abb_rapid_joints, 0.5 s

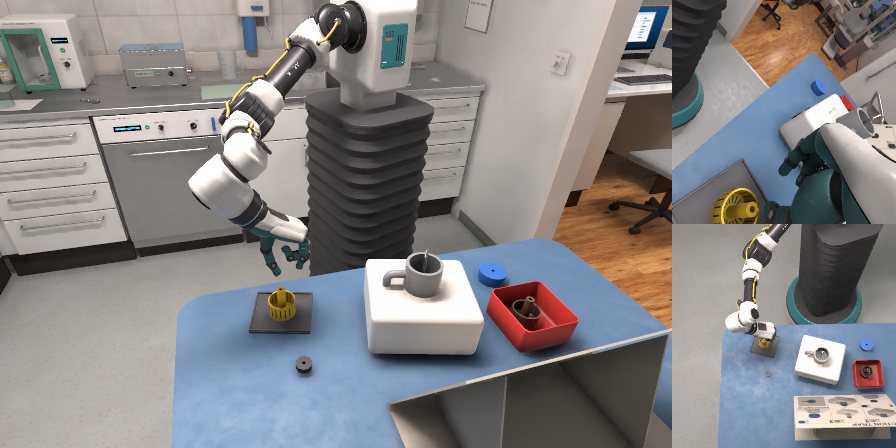R joints 25 56 68 89 -99 -94, 409 -524 117, 12 -1 -99, 16 99 1, 17, tips 15 24 125, 15 69 125, 6 43 74, -10 40 66, -21 39 59. Torso joints 452. Base. Camera 969 -798 623, -69 47 -55, 55 83 2
MoveAbsJ [24.9,56.3,68.2,88.6,-99.5,-94.3], vmax, fine, tool0;
g_MoveTo 17.2;
Set_thumb [15.1,24.1,124.6];
Set_index [15.4,69.3,125.2];
Set_middle [6.4,43.2,74.4];
Set_ring [-9.9,40.0,66.0];
Set_little [-21.4,38.6,59.3];
Set_torso [452.0];
Set_base [0.0,0.0,0.0];

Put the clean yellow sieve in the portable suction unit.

MoveAbsJ [26.6,54.1,62.5,84.9,-100.0,-97.6], vmax, fine, tool0;
g_MoveTo 17.3;
Set_thumb [15.2,24.1,124.6];
Set_index [15.6,69.2,125.1];
Set_middle [6.4,43.3,74.6];
Set_ring [-10.0,39.9,65.9];
Set_little [-21.1,38.6,59.3];
Set_base [0.1,0.1,0.0];
